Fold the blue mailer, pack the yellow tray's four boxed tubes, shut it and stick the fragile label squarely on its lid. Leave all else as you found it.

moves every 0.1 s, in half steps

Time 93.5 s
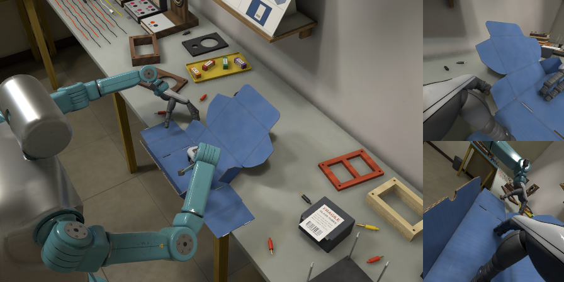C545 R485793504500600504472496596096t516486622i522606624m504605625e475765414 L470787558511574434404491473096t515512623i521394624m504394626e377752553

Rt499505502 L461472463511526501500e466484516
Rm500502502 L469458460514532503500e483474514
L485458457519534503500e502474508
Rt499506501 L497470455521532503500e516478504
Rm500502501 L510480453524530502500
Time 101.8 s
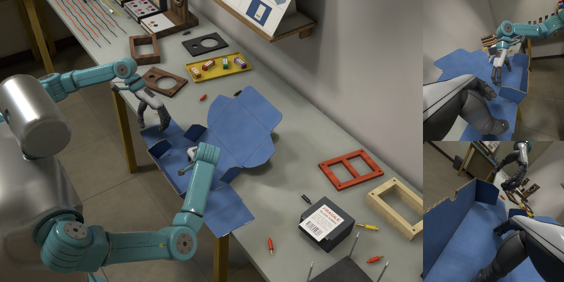C545 R485793503500600503471497596096t515487622i522606624m504607625e475765414 L446770538493594467403502526053t515486624i521420625m504416625e359746559

L542482503526524489500t500497500i500505500m500510500
L546492500526524487500t500498500i500503500m500505500
L547498498524522486500t500497500m500503500
L547500498522522485500t500498500i500503500
L545502497522522485500t501491499i500508499m500504499
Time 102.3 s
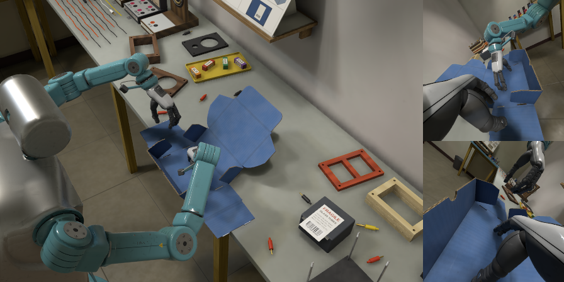C545 R485793503500600503472497596096t515487622i522606624m504607625e475765414 L457767538499599488411504545041t515481624i521426625m504425625e371744558

Rm500496502 L545502497525522484500t500498500i500502500m500501500
L545502497525524484500t500501500i500498500
L547502498524524486500
L547502498524522486500m500499500
L545504497525522484500i500499500
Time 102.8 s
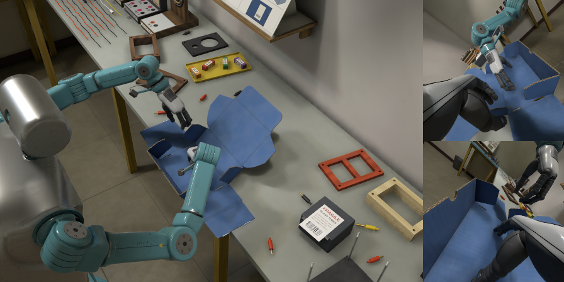C545 R485793503500600504472496596096t515487622i522606624m504607625e475765414 L470767538513599511424503565038t515480624i521427625m504427625e380743555

L544510499525522484500e524494490
L541526504519518486500
L536548509515512490500
L525562512509506491500
L518562512506504494500
